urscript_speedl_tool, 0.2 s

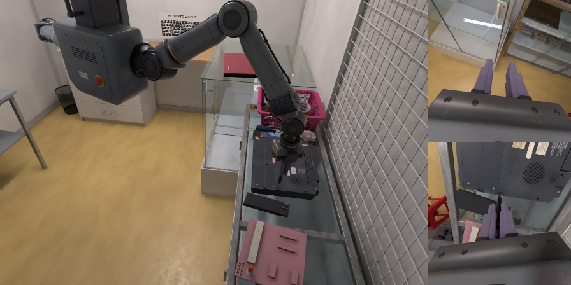R 265 674 723, 0 100 0, 98 0 20, 9. L -384 593 1592, 74 67 3, 4 0 -100, 26. Base. Camera 1758, 1 60 80, 100 -2 0

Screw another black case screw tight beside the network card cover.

speedl(in_tool([0.007, -0.001, 0.016, 0.00, 0.00, -0.54]), a=5) # right
rq_move(254) # right
speedl(in_tool([0.000, 0.000, 0.000, 0.00, 0.00, 0.00]), a=5) # left
rq_move(183) # left
set_base([0.000, 0.000, 0.00])
